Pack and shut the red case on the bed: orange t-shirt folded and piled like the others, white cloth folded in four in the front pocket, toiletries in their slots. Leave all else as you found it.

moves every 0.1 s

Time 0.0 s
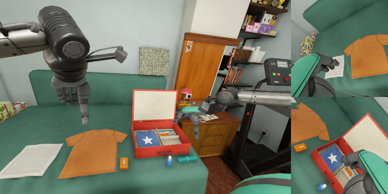C522 R551577353500600499444500583096t515488623i521606624m504606625r487607622l472604602e610507266 L455545324500600500557500418096t515512623i521394624m504394625r487393622l472396602e410518244 E465515

hold
E510508
E536529
E570556
E598579
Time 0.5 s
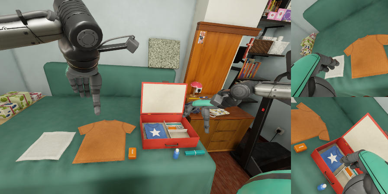C528 R565574347500600499453500589096t515488623i521606624m504606625r487607622l472604602e614505254 L467543329500600500547500412096t515512623i521394624m504394625r487393622l472396602e413516255 E472521

E611588
E602582
E574559
hold
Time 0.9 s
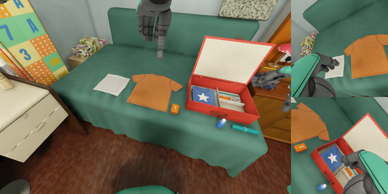C549 R609566313500600499494500600096t515488623i521606624m504606625r487607622l472604602e615497207 L512535337500600500507500400096t515512623i521394624m504394625r487393622l472396602e432508291 E496540

hold
hold
hold
hold
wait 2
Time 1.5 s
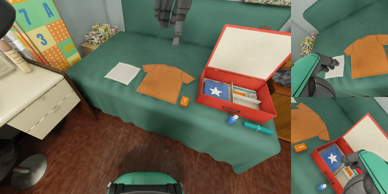C552 R614565307500600500500500600096t515488623i521606624m504606625r487607622l472604602e614496201 L519534337500600500500500400096t515512623i521394624m504394625r487393622l472396602e436507296 E500543

R500502500 L500502500e501505502
R500506500e501510500 L500507501e502516505
R500512501e501518500 L500513501e503527509
R500518501499500500500e500524500 L500519501499500500500e504535511
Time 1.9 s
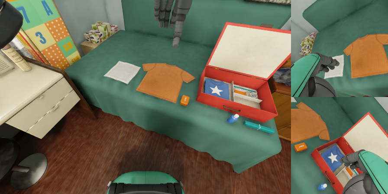C552 R614566306500600500500500600096t515488623i521606624m504606625r487607622l472604602e614497200 L519534336501600500500500400096t515512623i521394624m504394625r487393622l472396602e437510297 E500543

R500523501e499527501 L500523502e504538512
R500527501e498528501 L500527502e504541512
R499527500e497527501 L499528501e504540512
R499524500e496525500 L500524500e504536511
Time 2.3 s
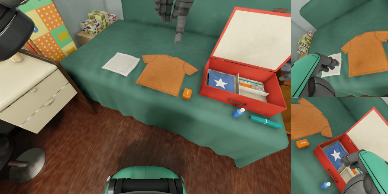C555 R614566302500600498500502600096t515488623i521606624m504606625r487607622l472604602e613499196 L519535332501600499501499400096t515512623i521394624m504394625r487393622l472396602e438517297 E500543

R500521500e496524500 L500521500e504533510
R500519500e496524500 L500520499e504530510
R500520500499500500500e495524500 L500521500e504530510
R500521500e494526501 L500521500e505532511
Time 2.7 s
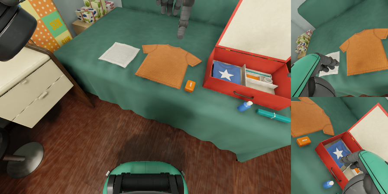C558 R614563296500600498500502600096t515488623i521606624m504606625r487607622l472604602e612496191 L519532326501600499500499400096t515512623i521394624m504394625r487393622l472396602e440518296 E500543

R500523500e494528500 L499522500499500500500e505533511
R500522500e494528499 L500522500e503528510
R500520499e494527499 L500520500e501522509
R500519499e494526499 L500519500e499518509
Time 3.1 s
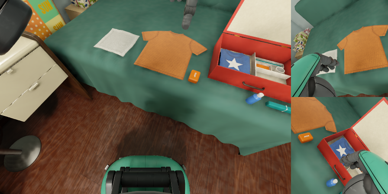C562 R614559290500600498500502600096t515488623i521606624m504606625r487607622l472604602e609494185 L519529321501600498501498400096t515512623i521394624m504394625r487393622l472396602e441517294 E500543

R500518500e493526500 L500518499e499516508
R500520500e493528500 L500520500e498515509
R500521500e493531499 L500521500e498516509
R500520499e492532499 L499520499e498515508
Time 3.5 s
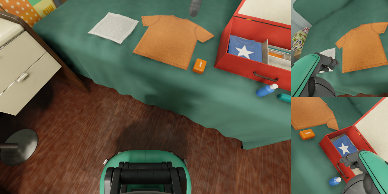C565 R614555285500600498500502600096t515488623i521606624m504606625r487607622l472604602e606495179 L519525315501600498501498400096t515512623i521394624m504394625r487393622l472396602e440512293 E500543

R500519499e492533499 L499519498e498515508
R500518499501500500500e492534498 L500518498501500500500e499514508
R500516499e492534498 L500515499e500513507
R500511499e492532498 L500509498e502511506
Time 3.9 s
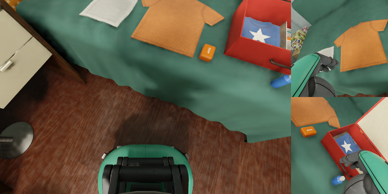C569 R614549278500600499500501600096t515488623i521606624m504606625r487607622l472604602e603494172 L519519309501600499501499400096t515512623i521394624m504394625r487393622l472396602e440504290 E500543

Re495523499 L500503498501500500500
R500500499501500500500 L500499498
R500498498
hold
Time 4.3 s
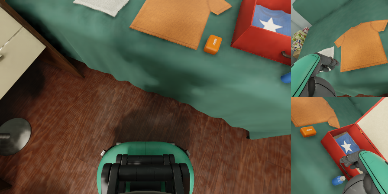C572 R614543275500600500500500600096t515488623i521606624m504606625r487607622l472604602e601493168 L519512304501600501501501400096t515512623i521394624m504394625r487393622l472396602e441498287 E500543

hold
hold
B501500499
B505502496
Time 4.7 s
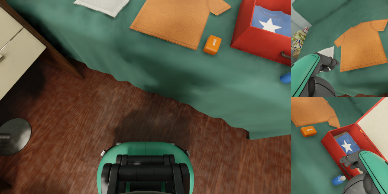C572 R614544275500600500500500600096t515488623i521606624m504606625r487607622l472604602e601493168 L519512305501600500501500400096t515512623i521394624m504394625r487393622l472396602e440498287 E500543

B511505492
B517508488
B523510483
B528512479
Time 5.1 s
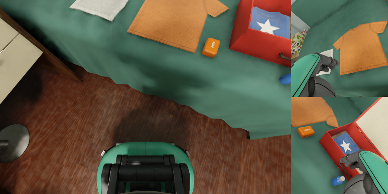C572 R614544275500600500500500600096t515488623i521606624m504606625r487607622l472604602e601493168 L519512305501600500501500400096t515512623i521394624m504394625r487393622l472396602e440498288 E500543

B532514476
B535515474
B538516472
B540516471
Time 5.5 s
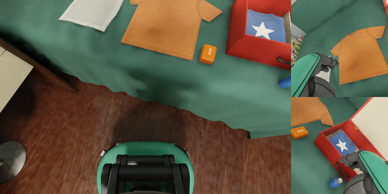C572 R614544275500600500500500600096t515488623i521606624m504606625r487607622l472604602e601493168 L519512305501600500501500400096t515512623i521394624m504394625r487393622l472396602e440498288 E500543

B540516470
B540516470
B538516472
B535515474
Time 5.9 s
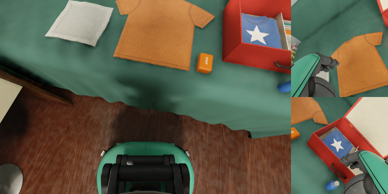C572 R614544275500600500500500600096t515488623i521606624m504606625r487607622l472604602e601493168 L519512305501600500501500400096t515512623i521394624m504394625r487393622l472396602e440498287 E500543

B531514476
B528512479
B523510483
B517507488
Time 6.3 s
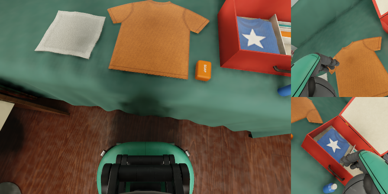C572 R614544275500600500500500600096t515488623i521606624m504606625r487607622l472604602e601493168 L519512305501600500501500400096t515512623i521394624m504394625r487393622l472396602e441498287 E500543

B511505492
hold
hold
B501500499
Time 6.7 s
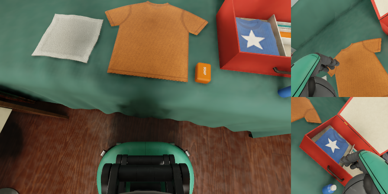C572 R614544275500600500500500600096t515488623i521606624m504606625r487607622l472604602e601493168 L519512305501600500501500400096t515512623i521394624m504394625r487393622l472396602e440498287 E500543

B502501498
B503502498
B504502498
B505502496
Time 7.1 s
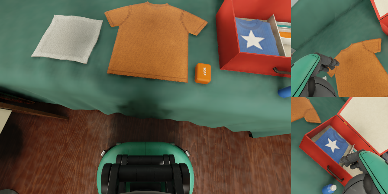C572 R614544275500600500500500600096t515488623i521606624m504606625r487607622l472604602e601493168 L519513305501600500501500400096t515512623i521394624m504394625r487393622l472396602e440498288 E500543

B505502496
B506503495
B507503495
B508503494
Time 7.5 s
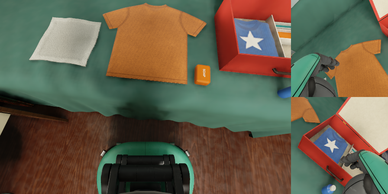C572 R614544275500600500500500600096t515488623i521606624m504606625r487607622l472604602e601493168 L519512305501600500501500400096t515512623i521394624m504394625r487393622l472396602e440498288 E500543

B508503494
B508504494
B509504494
B510504493
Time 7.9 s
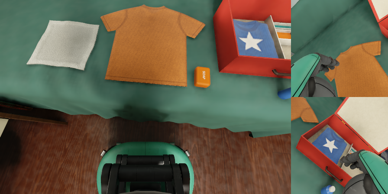C572 R614544275500600500500500600096t515488623i521606624m504606625r487607622l472604602e601493168 L519512305501600500501500400096t515512623i521394624m504394625r487393622l472396602e440498288 E500543

B510504492
B510505492
B510505493
B510505493
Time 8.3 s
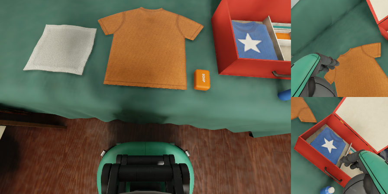C572 R614544275500600500500500600096t515488623i521606624m504606625r487607622l472604602e601493168 L519512305501600500501500400096t515512623i521394624m504394625r487393622l472396602e440498288 E500543

B510504492
B510504492
B510504493
B510505493
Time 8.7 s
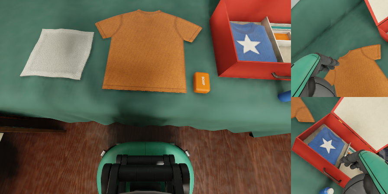C572 R614544275500600500500500600096t515488623i521606624m504606625r487607622l472604602e600493168 L519513305501600500501500400096t515512623i521394624m504394625r487393622l472396602e440498288 E500543

B510504493
B509504493
B508504493
B508504494
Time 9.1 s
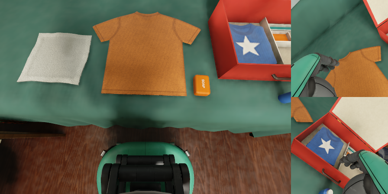C572 R614544275500600500500500600096t515488623i521606624m504606625r487607622l472604602e601493168 L519513305501600500501500400096t515512623i521394624m504394625r487393622l472396602e440498287 E500543

B508503495
B507503495
B506503495
B505502496
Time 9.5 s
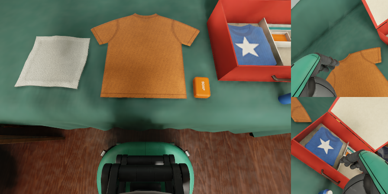C572 R614544275500600500500500600096t515488623i521606624m504606625r487607622l472604602e601493168 L519513305501600500501500400096t515512623i521394624m504394625r487393622l472396602e440498288 E500543

B504502497
B504502497
B503501497
B502501498
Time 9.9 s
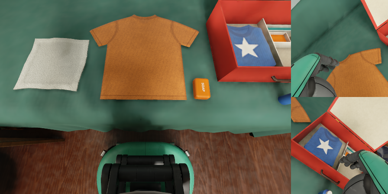C572 R614544275500600500500500600096t515488623i521606624m504606625r487607622l472604602e601493168 L519513305501600500501500400096t515512623i521394624m504394625r487393622l472396602e441498287 E500543

hold
hold
hold
hold
hold
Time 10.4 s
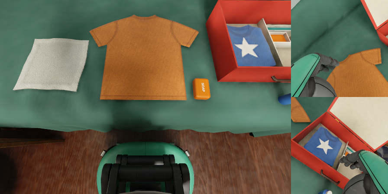C572 R614544275500600500500500600096t515488623i521606624m504606625r487607622l472604602e601493168 L519513305501600500501500400096t515512623i521394624m504394625r487393622l472396602e440498287 E500543

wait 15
E500487
E500464
E500442
E500438
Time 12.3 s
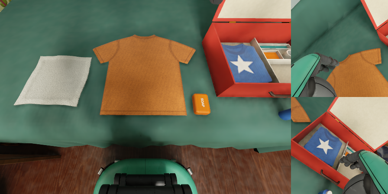C563 R614546272500600500500500600096t515488623i521606624m504606625r487607622l472604602e601495165 L519515302501600500501500400096t515512623i521394624m504394625r487393622l472396602e440501285 E500534

E500454
hold
hold
hold
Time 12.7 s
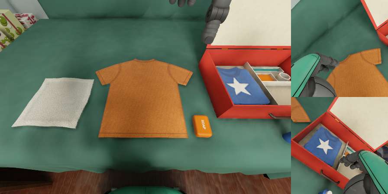C556 R614548270500600500500500600096t515488623i521606624m504606625r487607622l472604602e601497163 L519517300501600500501500400096t515512623i521394624m504394625r487393622l472396602e440503282 E500528

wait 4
Lr500502500
Li501500500m501500500r500520501l501508504
Li502500500r501552487l503537506
Li502500500m502500500r502562457l507561486
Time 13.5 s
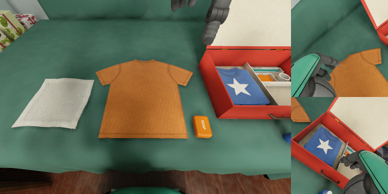C556 R614548270500600500500500600096t515488623i521606624m504606625r487607622l472604602e601497163 L519517300501600500501500400096t515512623i522395624m505394625r488434616l474422609e440503282 E500527

Lr502540448l506552460
Lr502512462l504525456
Lr501501488l500503475
Lr500500498l501500492
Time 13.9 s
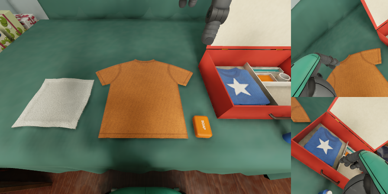C556 R614548270500600500500500600096t515488623i521606624m504606625r487607622l472604602e601497163 L519517300501600500501500400096t515512623i523394624m506394625r490460569l478461565e440503282 E500527

Lr500500497l500500495
Rr500499500 Lr500500498l500500498
Ri501500500m501500500r500480501l501492504 Lr500500498l500500498
Ri502500500m502500500r501448487l503463506 Lr500500499l500500499
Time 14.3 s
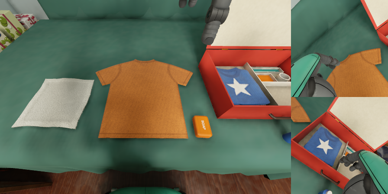C556 R614548270500600500500500600096t515488623i521606624m504606625r487601622l472602603e601497163 L519517300501600500501500400096t515512623i523394624m506394625r490460567l479461561e440503282 E500527

Ri502500500r502438457l507439486
Rr502460447l506448460
Rl504475456
Rr501499488l500496471
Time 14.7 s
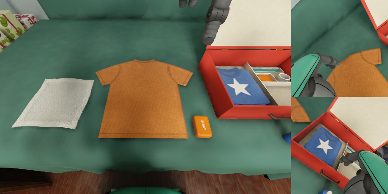C556 R614548270500600500500500600096t515488623i523606624m506606625r490540569l479538567e601497163 L519517300501600500501500400096t515512623i523394624m506394625r490460566l478461560e440503282 E500527

Rr500500498l500500492
R499500501t500502501i500494501m500497500r500500497l500501496 L499501501t500497501i500506501m500503500
R495500505t500508501i500489501m500492500e506504503 L496508508t500492501i500511501m500508500e490497498
R490500510t500511501i501486501m500488500e511509506 L493517515t500488501i501514501m500512500e481494497
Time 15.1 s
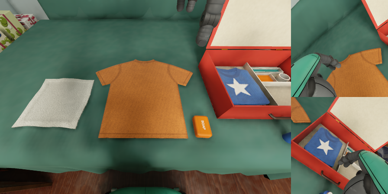C556 R613548271500600500500500600090t515493624i523596626m506601625r490540567l478539560e602498164 L518519302501600500501500400090t515506624i523404626m506400625r490460566l478461560e439502282 E500527

R487500513t500512501i501488500m500488500e514511509 L491522520500501500500t500489500i501512500m500512500e480501498
R485500515t500512500i500489500m500488500e515509512 L490524521t500488500i500511500m500512500e484510501
R484501517500501500500t500512500i500489500m500488500e514503515 L491525520t500488500i500511500m500512500
R483502519t500512500i500490500m501488500 L492527519t500486500i500510500m500512500
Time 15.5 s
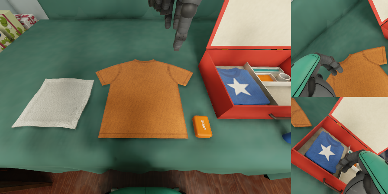C556 R606548278500600500501500600060t515508624i524581626m506585625r490540566l478539560e608501168 L514529310500600500499500400059t515491624i524419626m506415625r490460566l478461560e432505282 E500527

R481503520t500510500i500495500m501494500 L493528518500501500500t500495500i500505500m500506500
R480503521t500503500i500497500m500495500 L493529517t500497500i500503500m500505500
R479503523t500503500m500496500 L495529514t500497500m500503500
R477504525i500497500m500498500 L496530512t500501500m500501500
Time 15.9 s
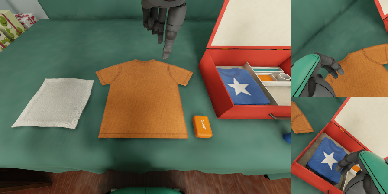C556 R598550287500600499501501600047t515515625i524577626m506577625r490540566l478539560e613498178 L511542317500600500499500400047t515485624i524423626m506422625r490460566l478461560e428512283 E500527

R476505526501501500500t500509499i499495499m500496499r500500498l501500498 L497530508t500495499i500504499m500503499r500500499l501500499e494512500
R475505526t500501500i500499500m500499500r500500499l501500500 L498531505500500500500t500498500i500500499m500501500r500499500
R473506528i500502500 L501530500t500496500i500501500m500502500
R472508530m500501500r500500501 L504532496t500500501i500498500m500500501
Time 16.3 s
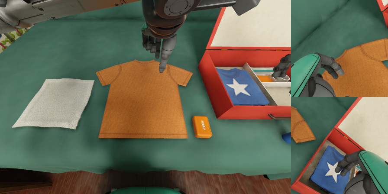C556 R587553299500600500502500600043t515518624i524576625m506576625r490540566l479539559e621500194 L511555319500600500498500400043t515482624i524424625m506424625r490459566l479461559e426518284 E500527

R470510532m500501500e519537556 L508531492
R468512532500499500500e517559562 L510530488t500501500i500499500m500499500
R470513531500500500500e508578564 L512528486r500501500e508510502
R472513530e495580561 L512526485e510508502
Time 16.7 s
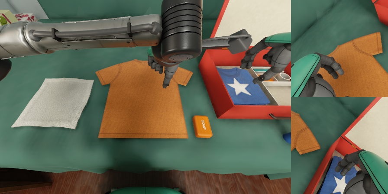C556 R575558312500600499502501600045t515517625i524577625m506577625r490540566l479539560e627522219 L516568314500600500498500400045t515483624i524423625m506423625r490460566l479461559e428524284 E500527

R471513530501500500500e484566556 L514525483
R470518531 L514526481
R472519532 L515524481
R476519531 L515521480
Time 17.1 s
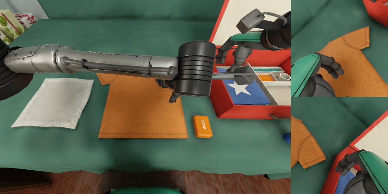C556 R563565325500600499502501600045t515517625i524577625m506577625r490540566l479539560e619545240 L522578306500600500498500400045t515483624i524423625m506423625r490460566l479461559e434528285 E500527

R480519529 L514519480
R483521527 L513517480
R485523526 L513516480e516506500
R487524525 L512515479
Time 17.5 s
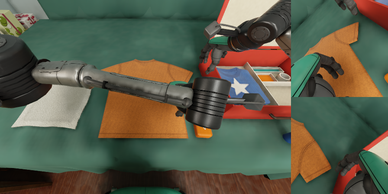C556 R556574337500600499502501600045t515517625i524577625m506577625r490540566l479539560e610553251 L527586297500600500498500400045t515483624i524423625m506423625r490460566l479461559e441533285 E500527

R489525523 L512512479
R490526521 L512511478
R491525520 L512510479
R493524519 L511509480
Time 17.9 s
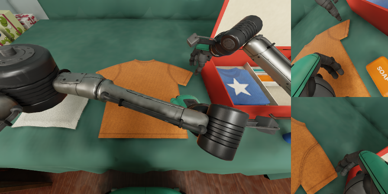C556 R552583345500600499502501600045t515517625i524577625m506577625r490540566l479539560e603557256 L532590289500600500498500400045t515483624i524423625m506423625r490460566l479461559e448536285 E500527

R495523517 L510507481
R496522515 L510506482
R498516511 L508504486
R499508505
